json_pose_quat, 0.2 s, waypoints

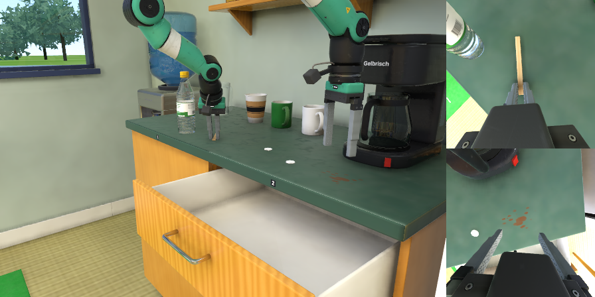R 385 -97 82, 0 0 -100, 0 -100 0, 80. L 210 345 14, 14 38 -91, 94 -33 0, 11. Base. Camera -48 -734 286, 25 93 -28, 97 -26 -1
{"right": {"position": [0.385, -0.097, 0.082], "rotation": [0.000, 1.000, 0.000, 0.000], "gripper": 0.080}, "left": {"position": [0.210, 0.345, 0.014], "rotation": [0.120, -0.798, -0.565, -0.170], "gripper": 0.011}, "base": [0.000, 0.000, 0.000]}

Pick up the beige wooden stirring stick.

{"left": {"position": [0.214, 0.340, 0.025], "rotation": [0.112, -0.823, -0.529, -0.175], "gripper": 0.000}}
